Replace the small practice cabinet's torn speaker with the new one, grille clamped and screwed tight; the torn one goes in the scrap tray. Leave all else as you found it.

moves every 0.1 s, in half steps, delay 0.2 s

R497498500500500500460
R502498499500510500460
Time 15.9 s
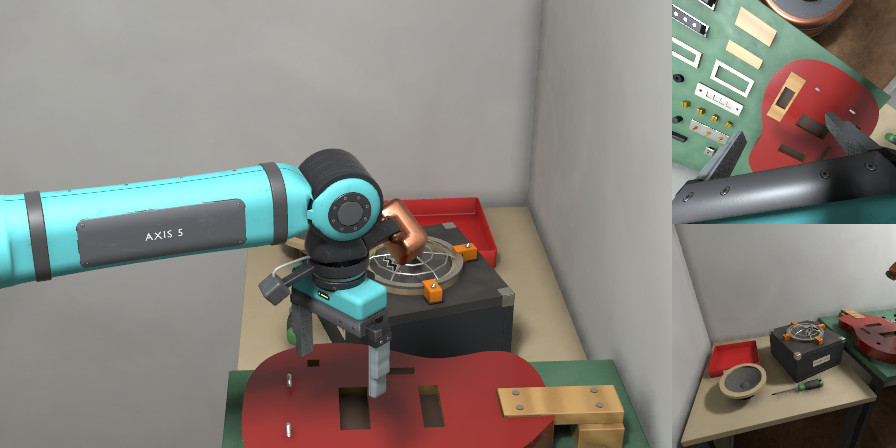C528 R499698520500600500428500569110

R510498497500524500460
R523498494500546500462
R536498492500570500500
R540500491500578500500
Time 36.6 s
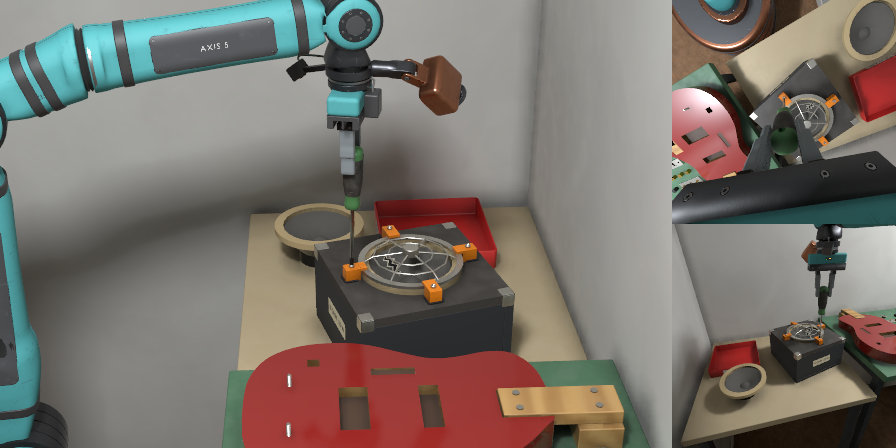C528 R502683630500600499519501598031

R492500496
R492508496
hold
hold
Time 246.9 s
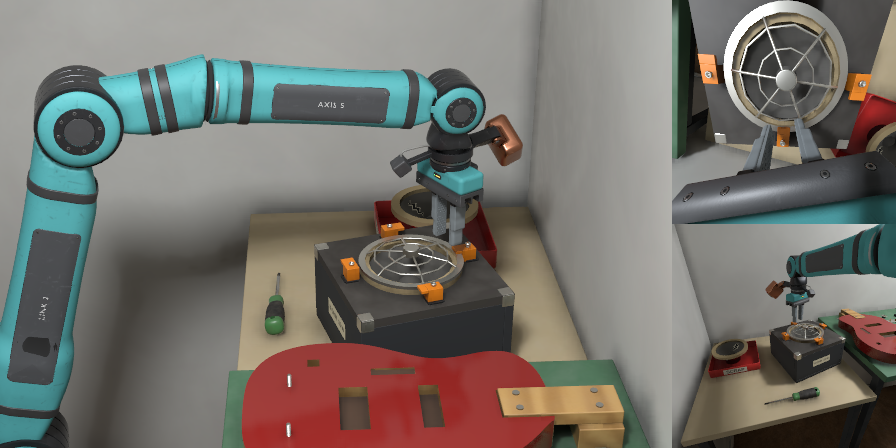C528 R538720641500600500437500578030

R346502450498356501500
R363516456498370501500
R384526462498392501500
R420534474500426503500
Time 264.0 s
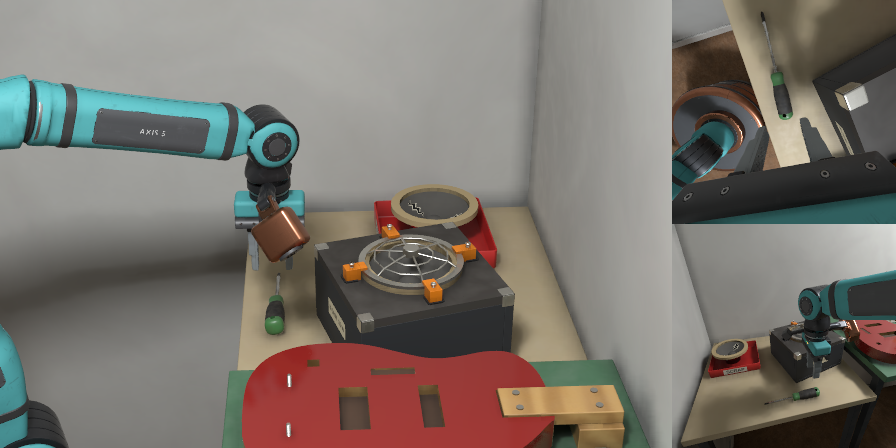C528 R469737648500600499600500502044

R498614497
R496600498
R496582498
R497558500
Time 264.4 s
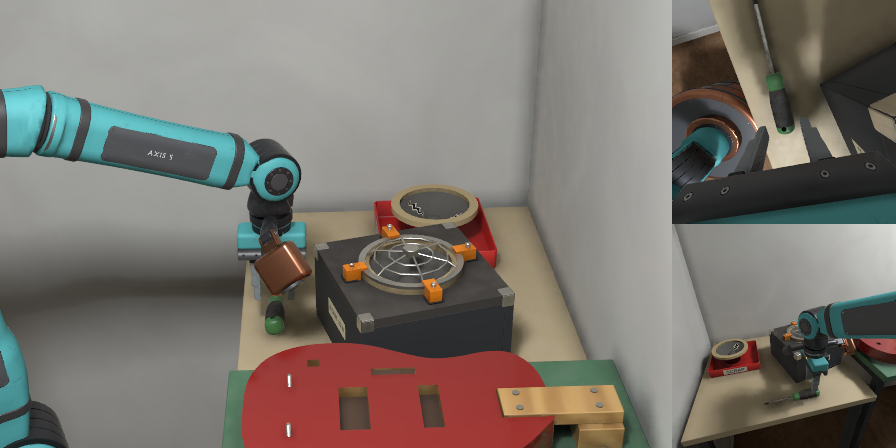C528 R469753648500600500600500502044

R497536500
R500518500
hold
hold
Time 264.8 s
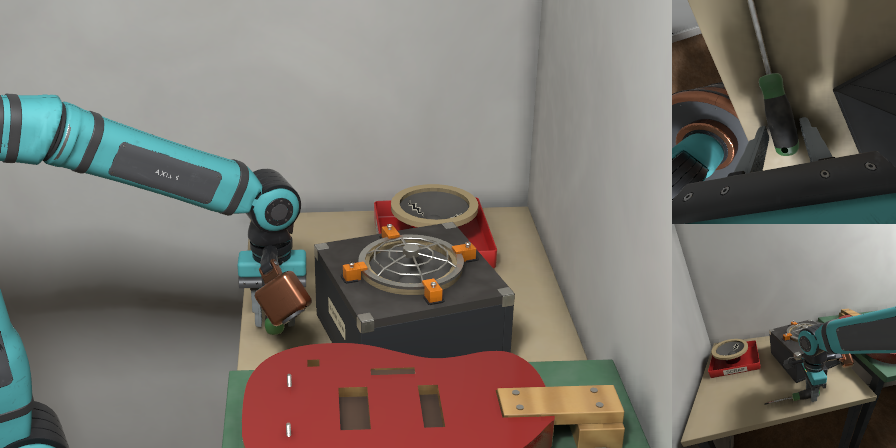C528 R469765647500600500600500502044

hold
hold
R497498500500500500460
R497498500500500500460
R497498500500500500460
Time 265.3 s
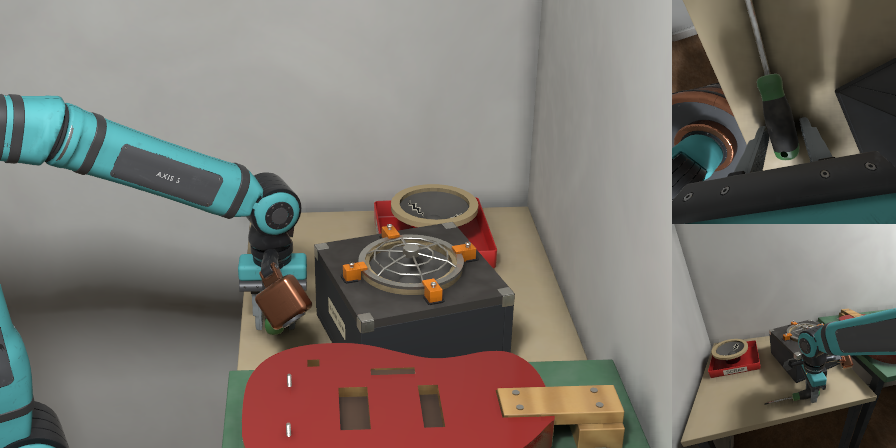C528 R469766647500600500600500502044

R499498498500500500490
R499498498500500500490
R499498498500500500490
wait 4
R499488498
R497476495500504500500
R486454480500516503500
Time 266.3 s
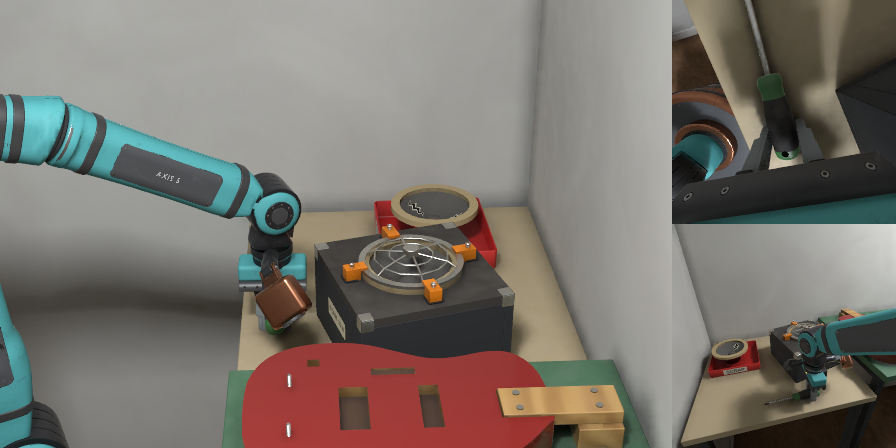C528 R469766647500600500600500502033

R472434461497530507500
R453418431494552512500
R437408405490570517500
R429404384487584519500
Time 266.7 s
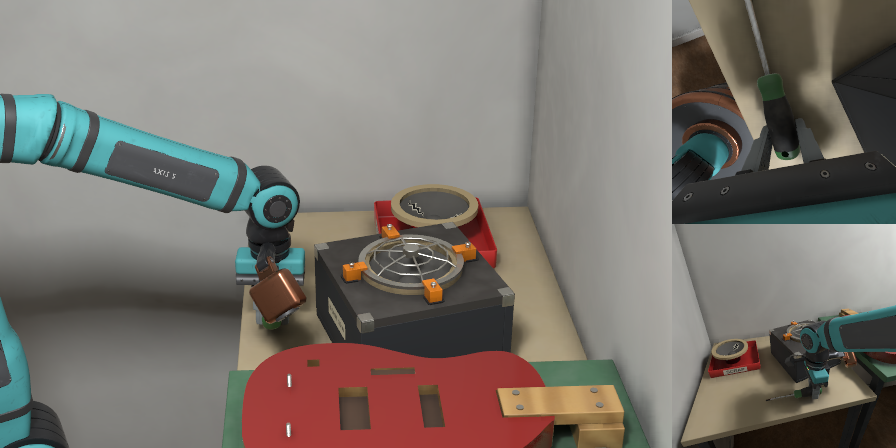C528 R467761645499600500600501496033

R430400371482592520500
R441396363480596520500
R454394361475598520500
R471396361474594519500
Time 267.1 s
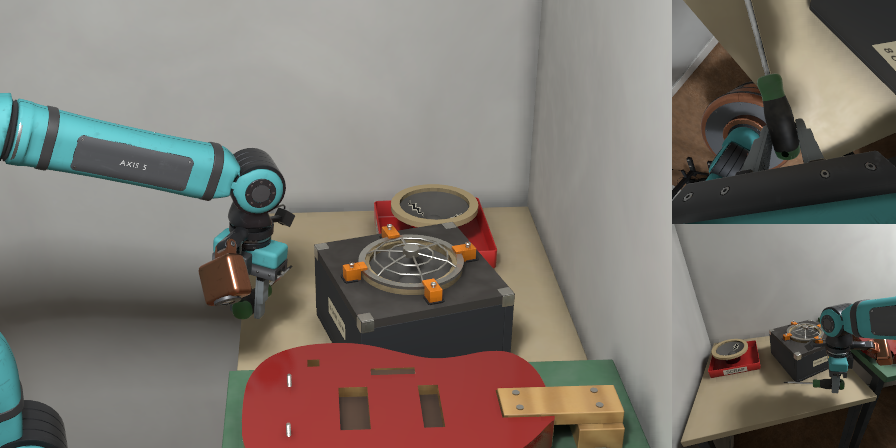C528 R458746629489599497589508456033

R487402369471590518500
R508422391473574514500
R523446419478558511500
R532474452485536506500
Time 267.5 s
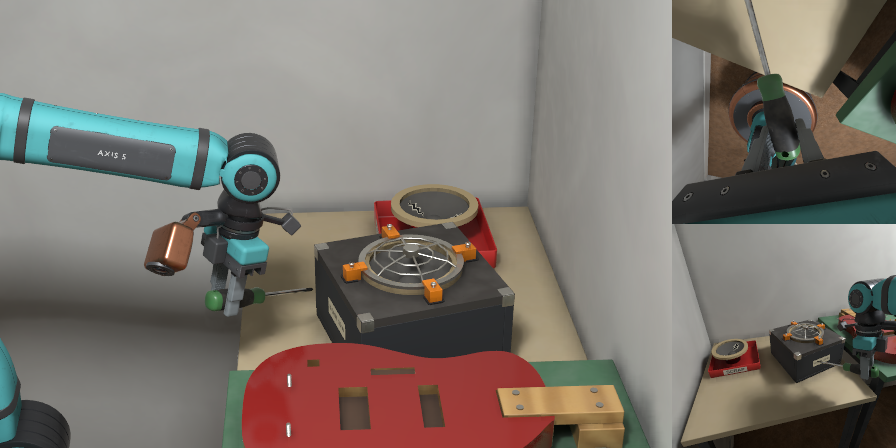C528 R452731608477597493555507417033

R531492478
hold
R509500499
hold
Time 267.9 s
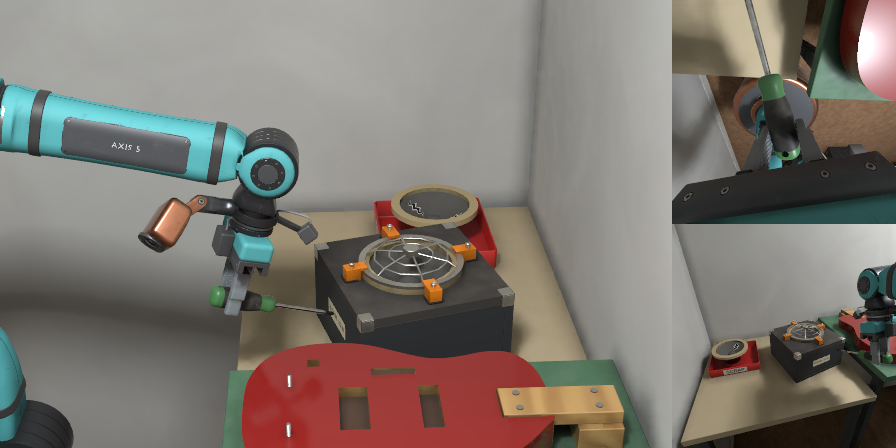C528 R456724598470595491532501405033

R500498500
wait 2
R504496502
R511494505
R523480508502502496500
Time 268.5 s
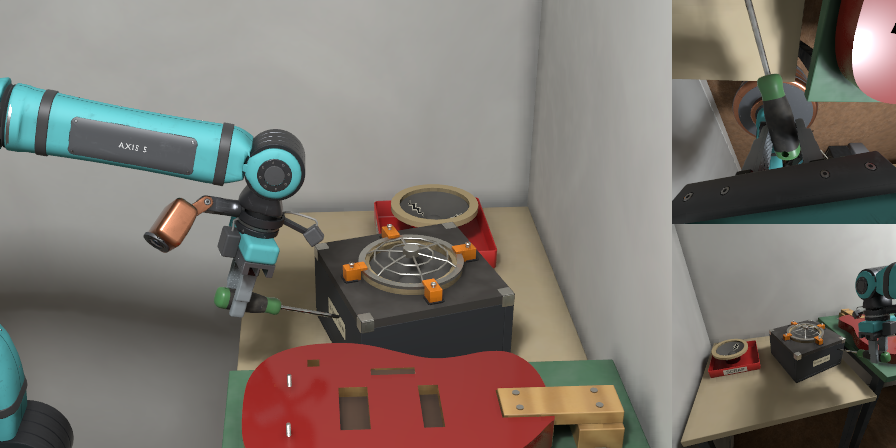C528 R458725598470595490531500405033

R535464512503502493500
R548442515503502488500
R557426518506500484500
R574418524508498477500
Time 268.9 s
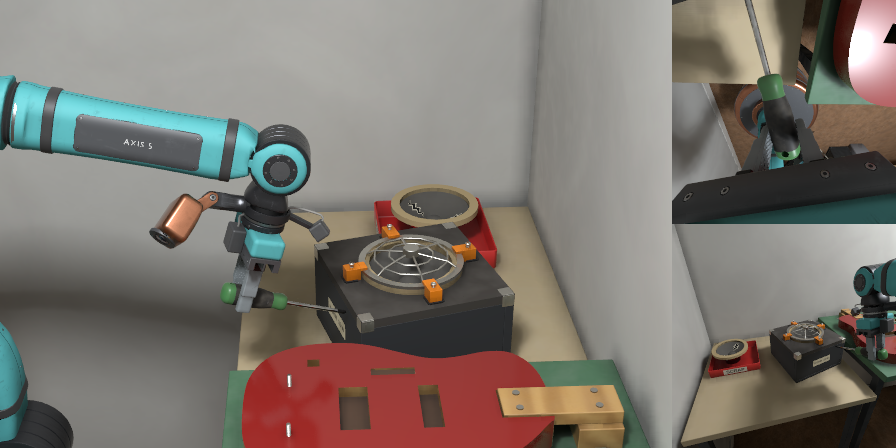C528 R461723599471595491531500405033

R581418528508498477500
R586422527508500477500
R594430531507500475500
R599440532509500474500
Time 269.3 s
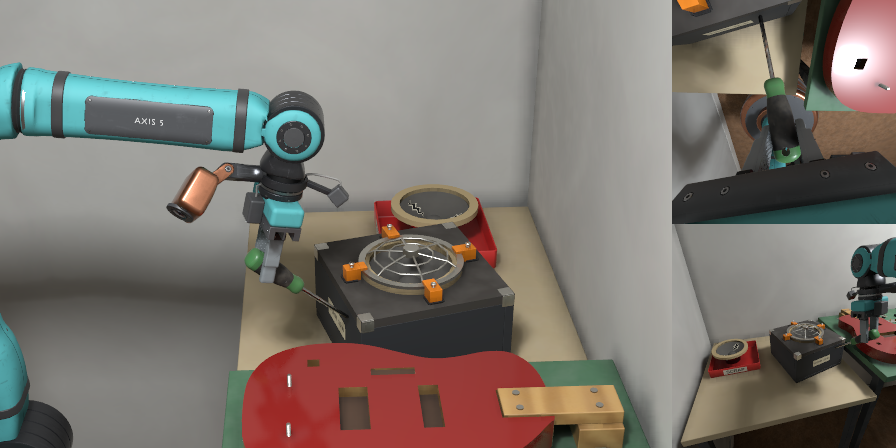C528 R471711602478597493531500405032

R603450534507500475500
R602464533508500477500
R593474530508500480500
R571484523507500483500
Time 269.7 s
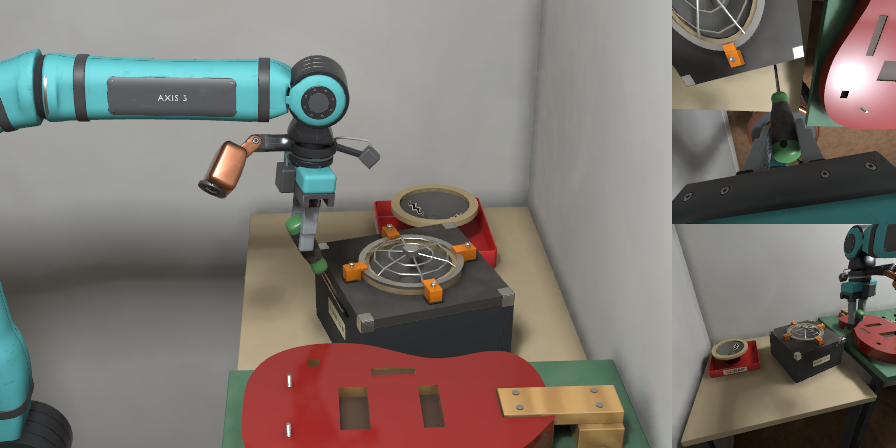C528 R486701607489599497531500405032

R549490517505500487500
R527494510
hold
R507496503
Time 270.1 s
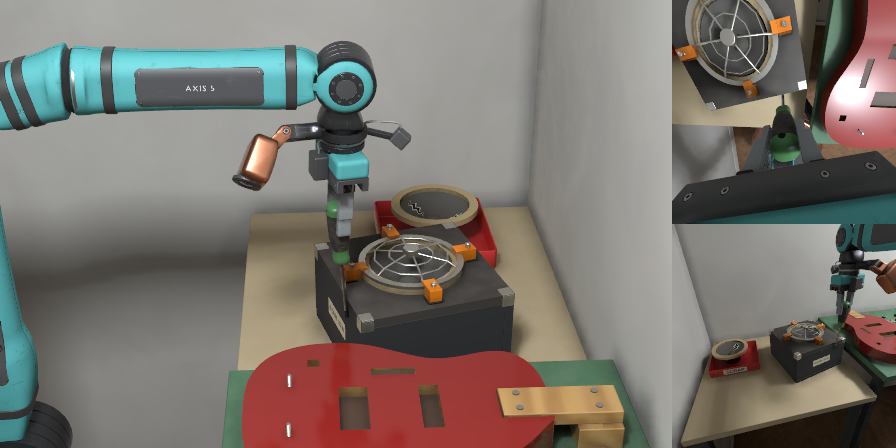C528 R498698611496600500531501405032

hold
hold
hold
R494492499
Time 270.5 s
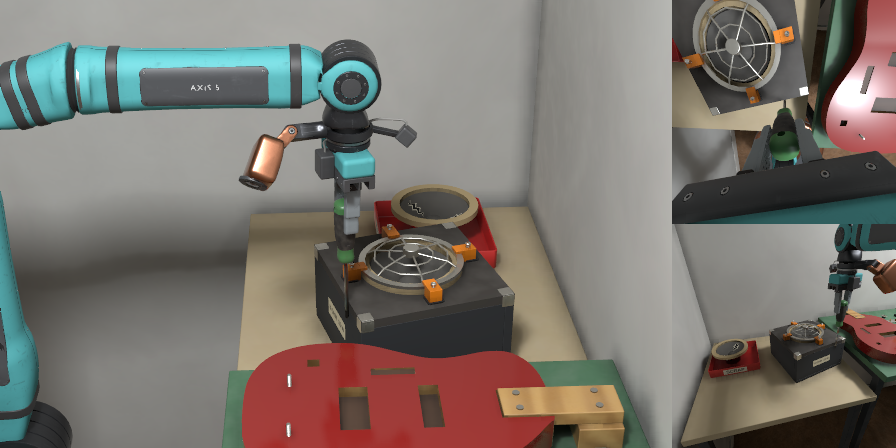C528 R500698612498600501531501405031

R490486497
R485474496499492496500
R481462494499478496500
R479456495499450498500
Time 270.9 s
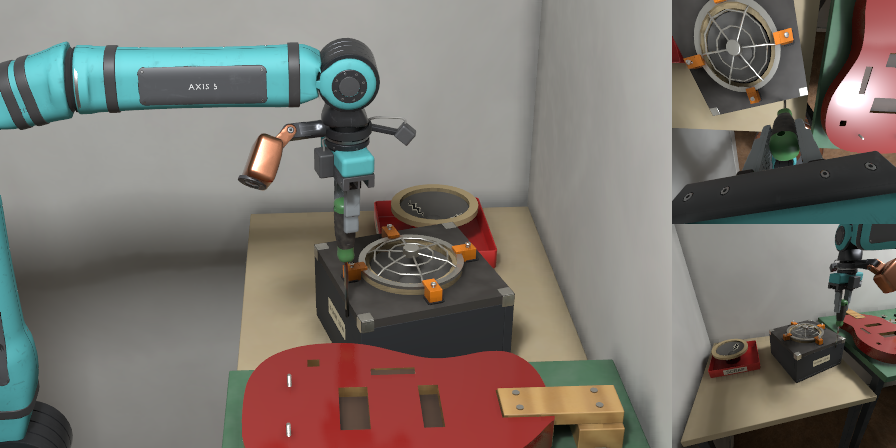C528 R500697612499600501531501405031

R480454497500422500500
R479462498500394500500
R479470498500374500500
R479478498500360500500
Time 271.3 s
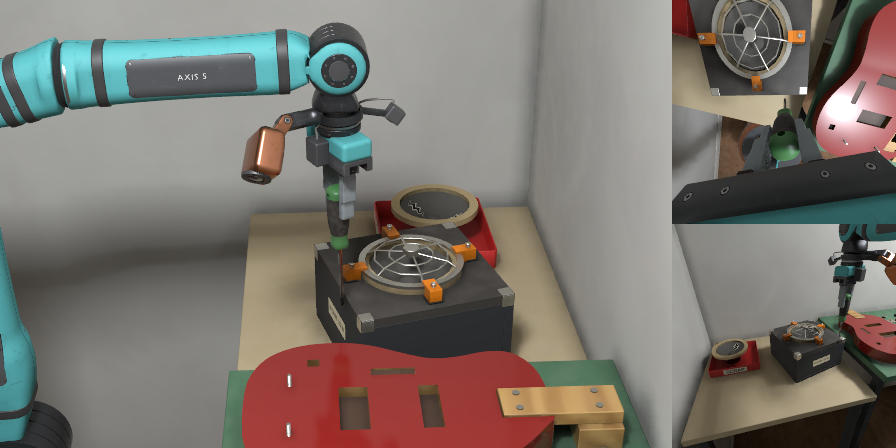C528 R497691611500600501556500417031

R481480501499354498500
R483482504499350498500
R489482508499350498500
R493482515500350500500
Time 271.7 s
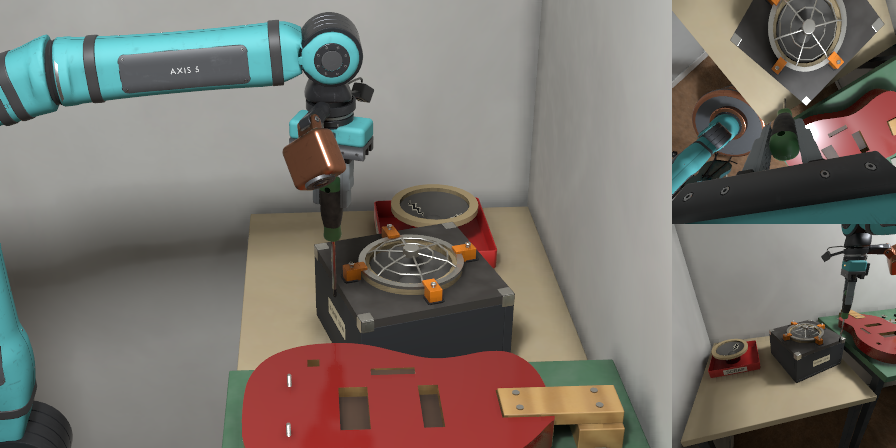C528 R495688611499600500597501478031

R497484517500350500500
R501484519502350499500
R501484519502350499500
R502484520502352499500
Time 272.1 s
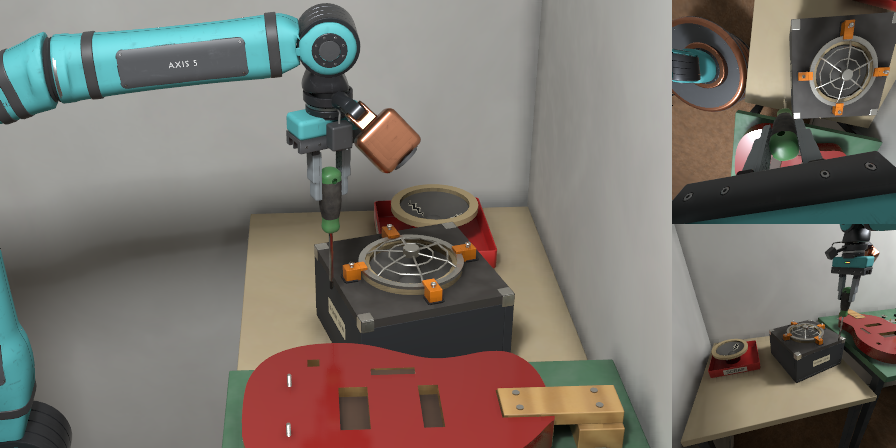C528 R494685613499600499583501556031

R502486520502352499500
R505486521500350500500
R505488521500350500500
R507488520500350500500
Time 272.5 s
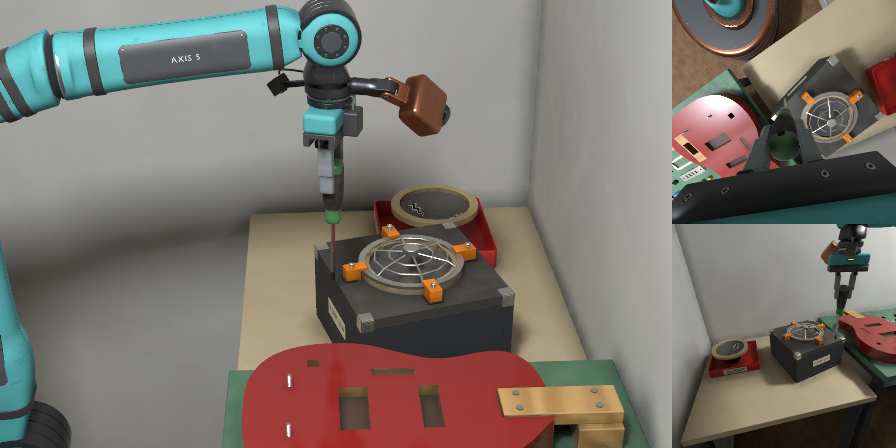C528 R495684616500600499517501599031

R507490520501350502500
R508490521501350502500
R510490520501350502500
R511490522501350502500
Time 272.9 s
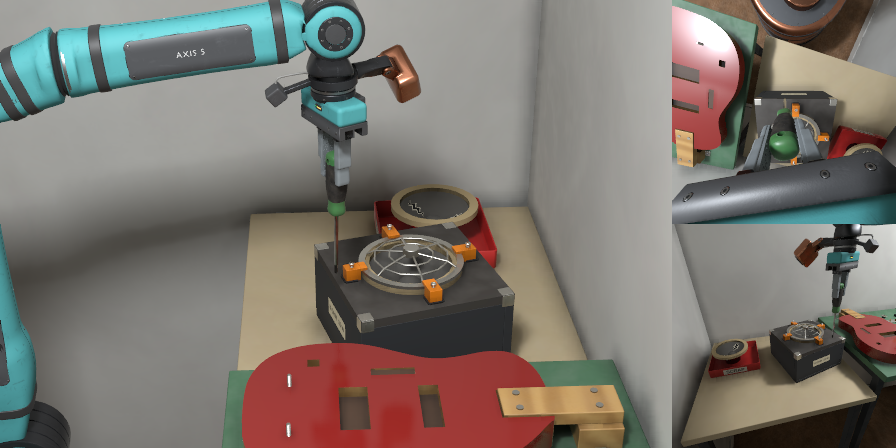C528 R496682619500600499440501580031

R510490520501352502500
R510492520500352500500
R510492520500350500500
R510492520500350500500
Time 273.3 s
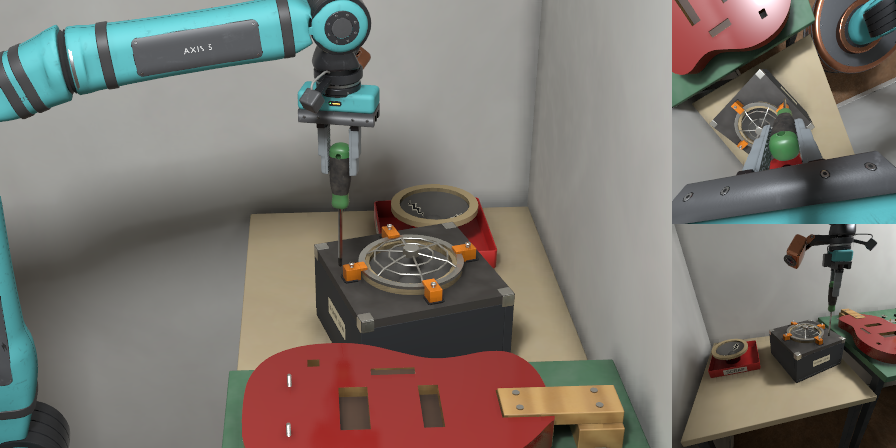C528 R498681623500600500401500511031

R511490522500350500500
R511490522500352500500
R510492520500354500500
R507496517498368501500
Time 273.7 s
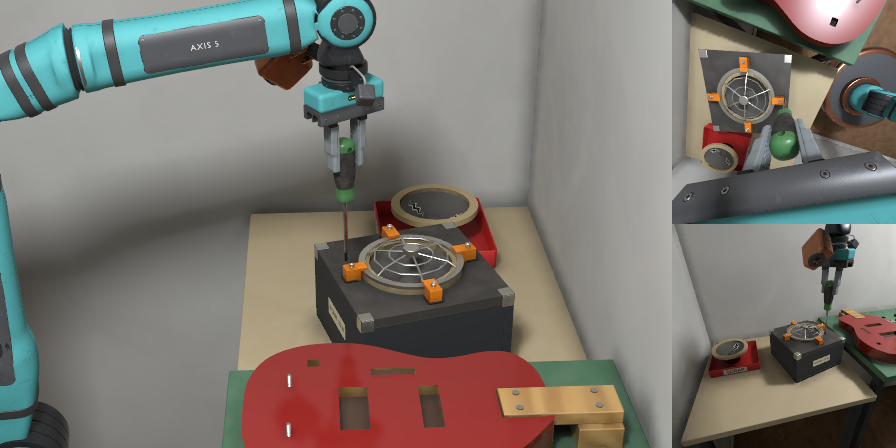C528 R500680626501600500424501435031

R506502515498388501500
R504506512498420501500
R501508509500450500500
R498504504500474500500
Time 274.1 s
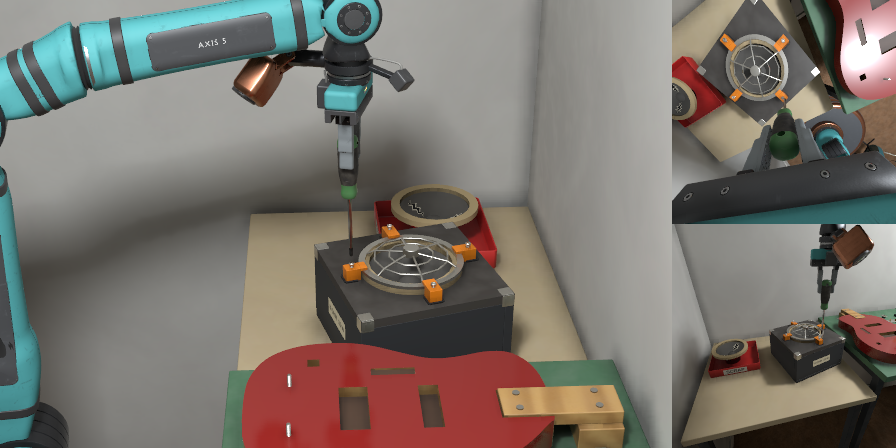C528 R502680628500600500483500401031

hold
hold
R497498500
hold
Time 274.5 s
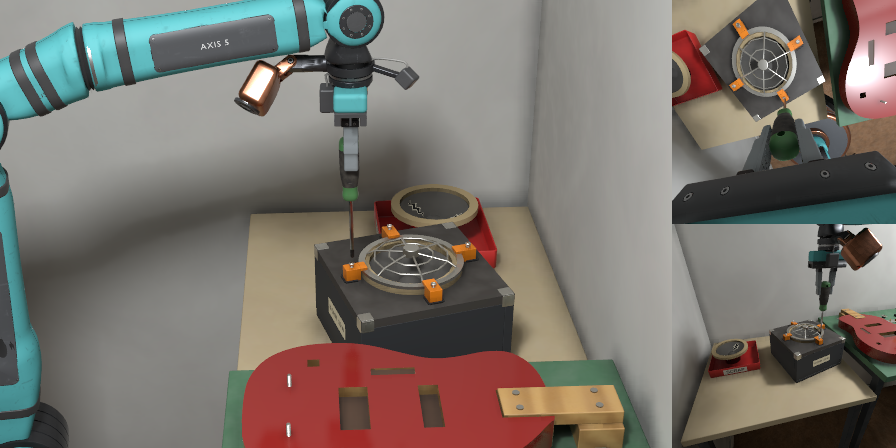C528 R502681629500600500499500400031

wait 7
R496496501
hold
hold
R497506502
R497514502500502500500
R497522502
R497522502500510500500
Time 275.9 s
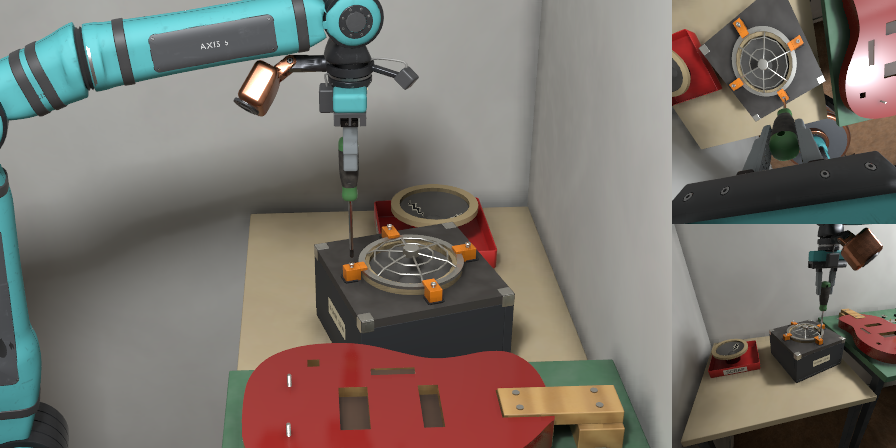C528 R502681629500600500500500400031

R497516502500546500500
R497508500499590498500
R499508498500624500500
R500508497500640500500
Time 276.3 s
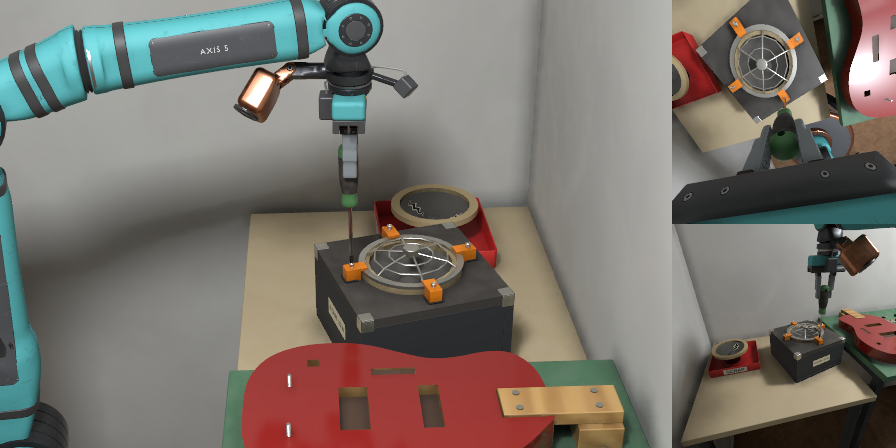C528 R502684630500600500493500400031

R500508497501646502500
R499508498500648500500
R499508498500650500500
R498508497500650500500
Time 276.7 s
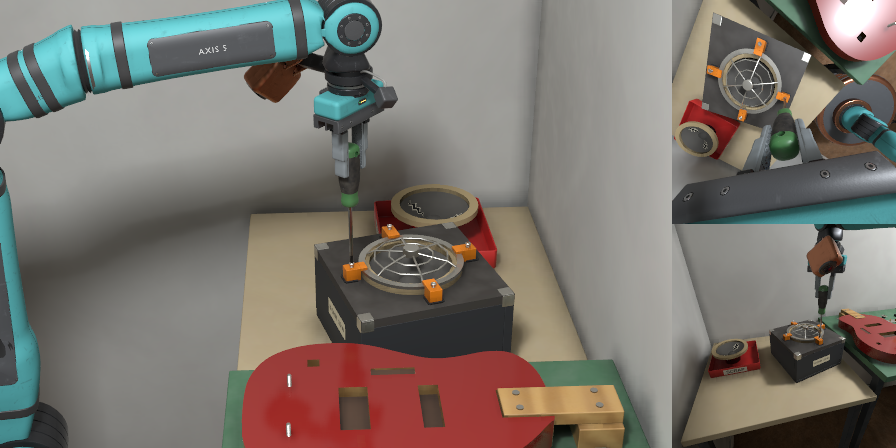C528 R502684630501600500431501428031

R498508497501638502500
R498508497501596502500
R497508500500554503500
hold
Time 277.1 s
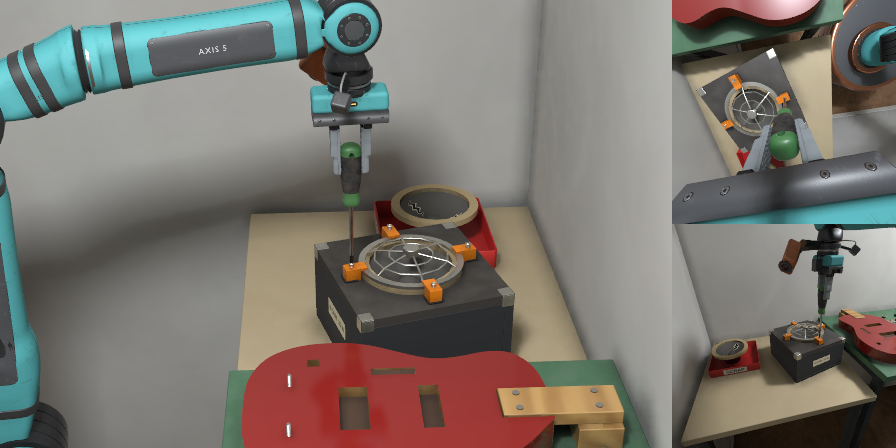C528 R502684629501600500400501499031

hold
hold
hold
R499506498501546502500
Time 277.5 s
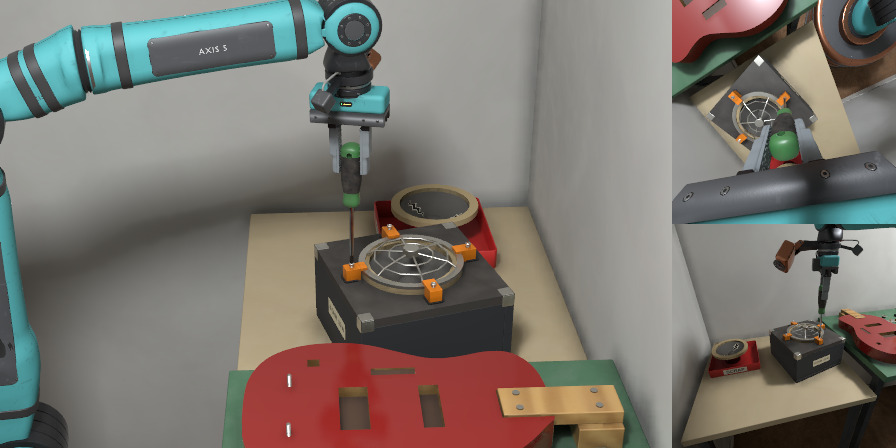C528 R502684629501600500402501522031

R499506498501590502500
R499506498501628502500
R497506500500642500500
R496506498500648500500
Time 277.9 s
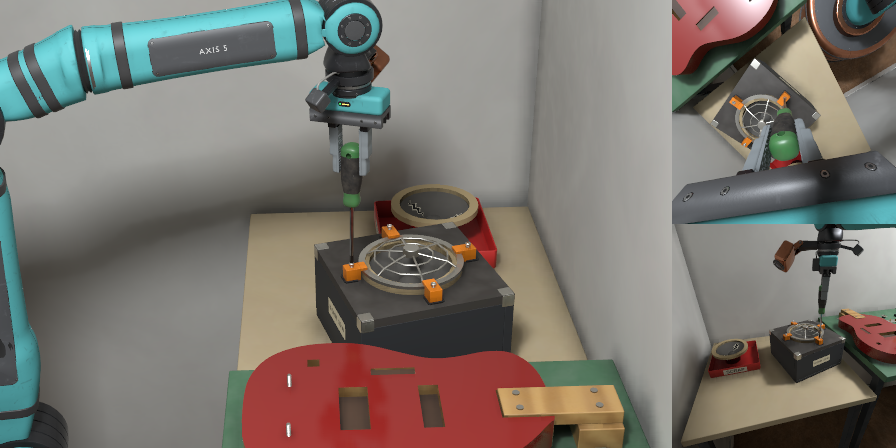C528 R502684629501600500408501539031

R494506499500650500500
R494506499500650500500
R496506501500650500500
R496506501501650502500
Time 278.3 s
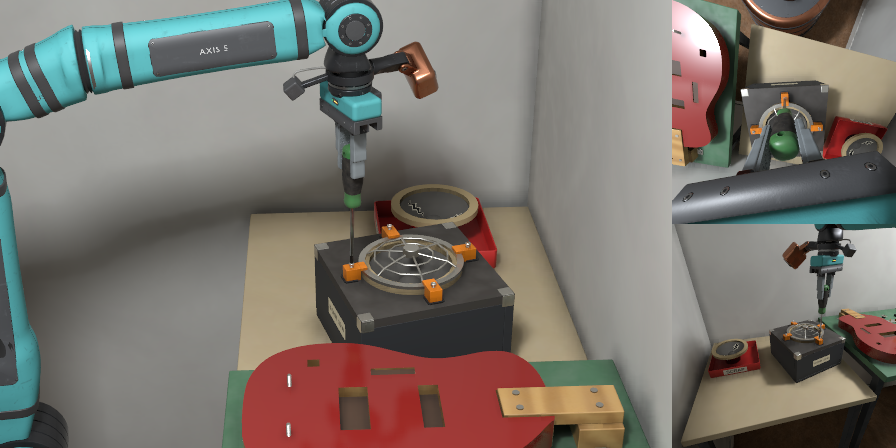C528 R502684629500600500462500593031

R496506501501652502500
R497506502501652502500
R497506502500652500500
R498506504500650500500
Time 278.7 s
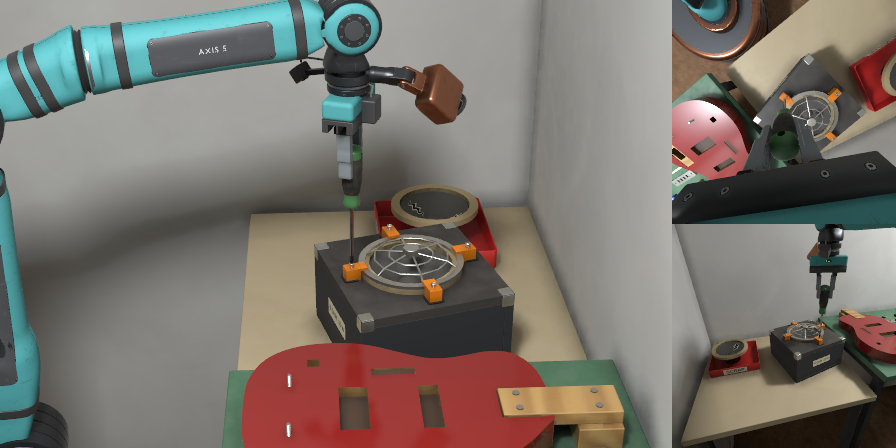C528 R502684629500600500541500591031

R498506504500650500500
R498506504500650500500
R500506503500650500500
R500506503500650500500
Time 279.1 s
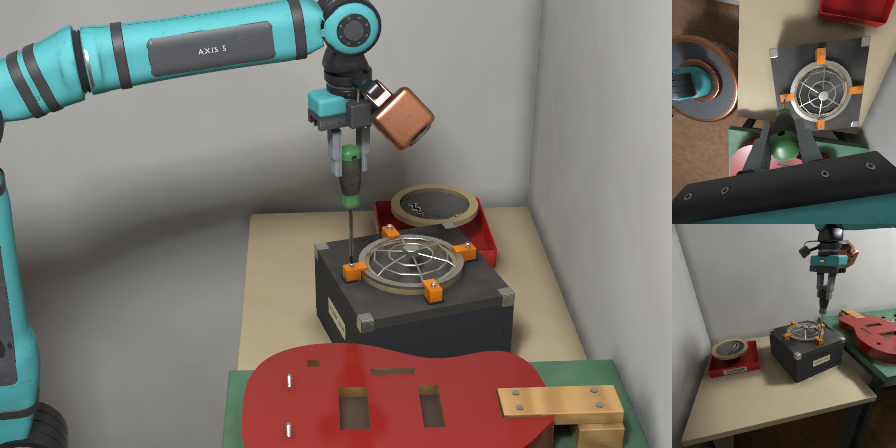C528 R501684629500600500595500533031

R500506503503650500500
R501506502502652499500
R500506500502644499500
R500506500502606499500
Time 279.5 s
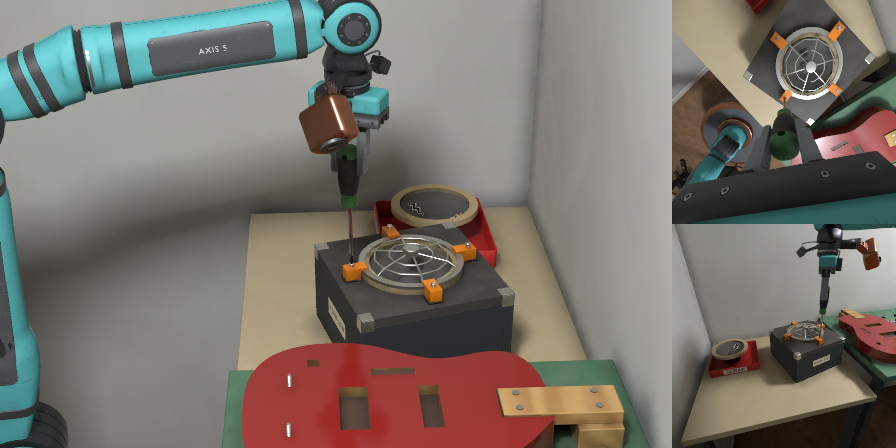C528 R501684630500600499589500454031

R500506500500562500500
hold
hold
hold
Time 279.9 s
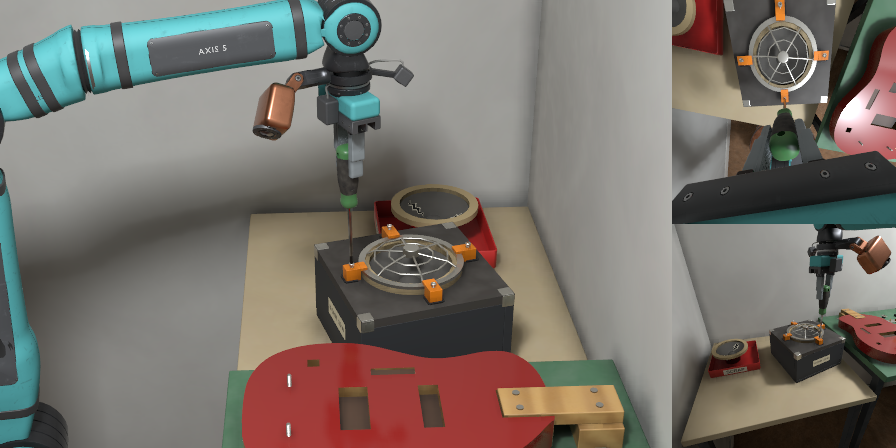C528 R501684630500600500545500410031

hold
R497498500
R497490500502494499500
R497488500502456499500
R496488498502410499500
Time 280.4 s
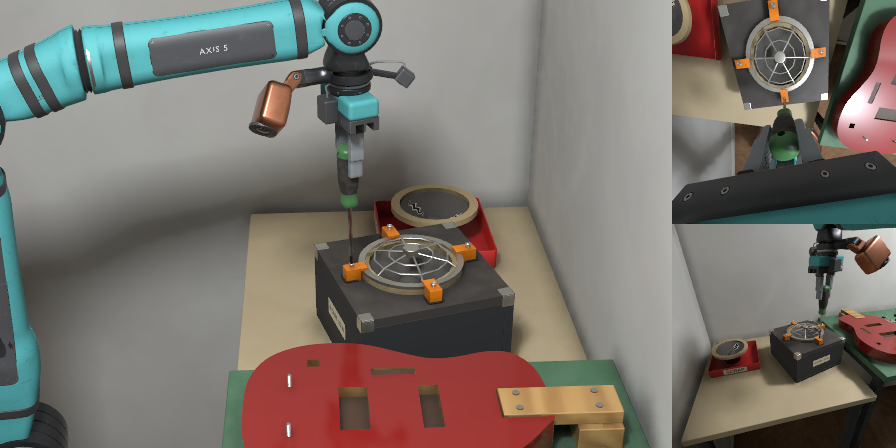C528 R501684630500600500541500409031

R495492496500374500500
R496496498500358500500
R496496498500352500500
R498496497499348498500
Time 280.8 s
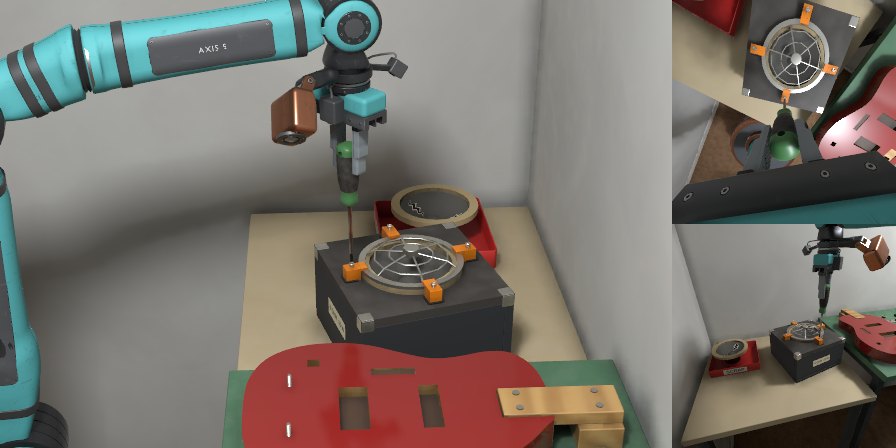C528 R501683630500600501577501437031

R498496497499346498500
R498496497499346498500
R499496498500348500500
R499498498502348499500
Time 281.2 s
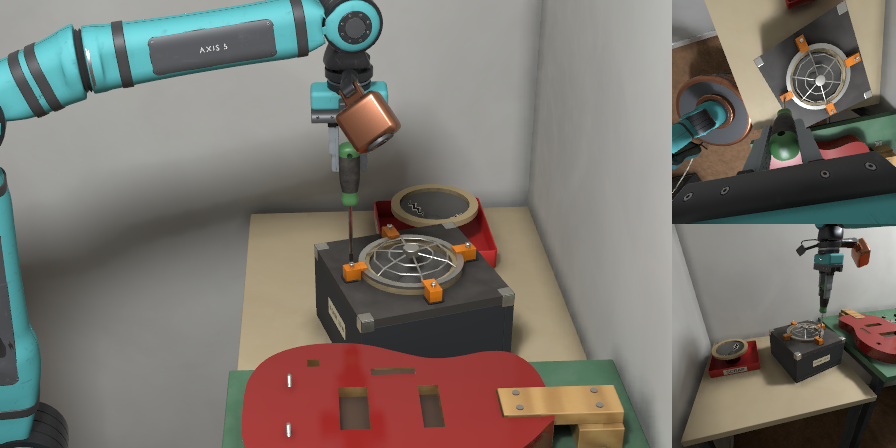C528 R501683629499600500599501513031

R499498498502348499500
R499498498502346499500
R499496498502346499500
R500496500500346500500
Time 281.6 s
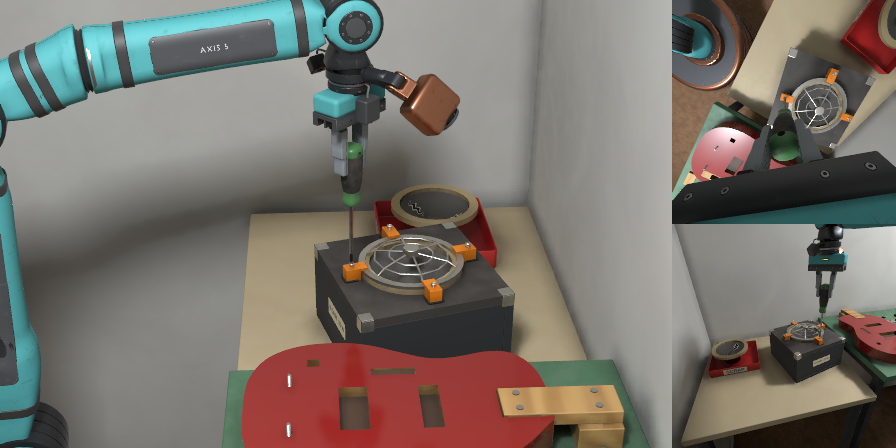C528 R502683629499600500557501582031

R500496500500348500500
R501498502500348500500
R500498503500348500500
R500498503501346502500
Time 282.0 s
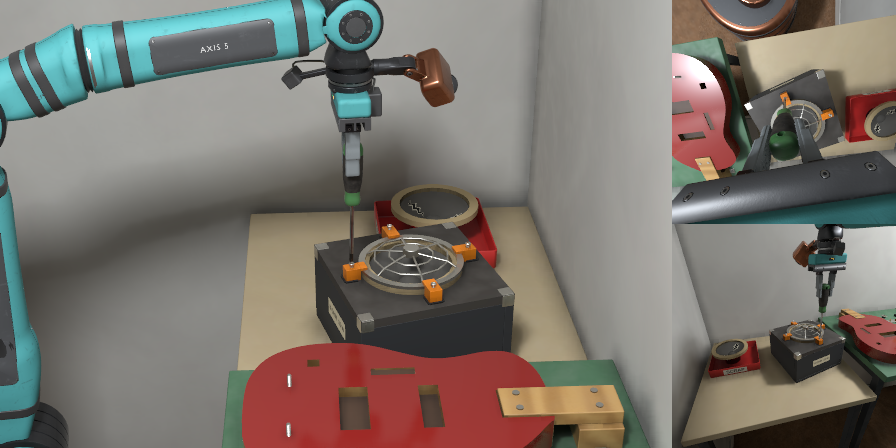C528 R502683629500600499478501597031

R498496501501346502500
R498496501501346502500
R498496501501348502500
R497498502500348500500
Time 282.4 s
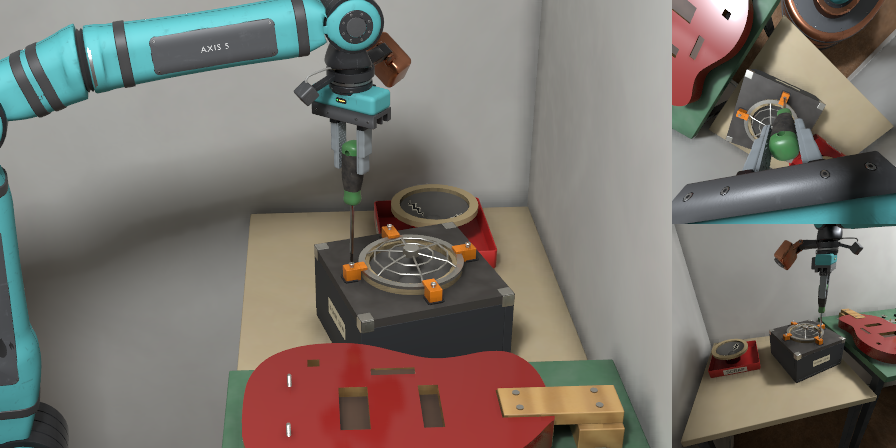C528 R502683629500600499413501549031

R497498502500352500500
R497504502500388500500
R497508502500438500500
R497510500500512500500
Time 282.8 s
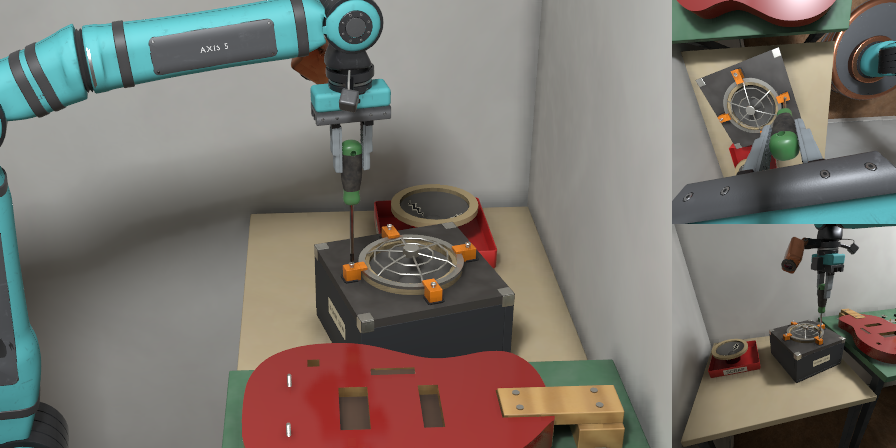C528 R502683630501600500405501470031

R499506498500578500500
R499502498500622500500
R498502497500644500500
R498502497500650500500
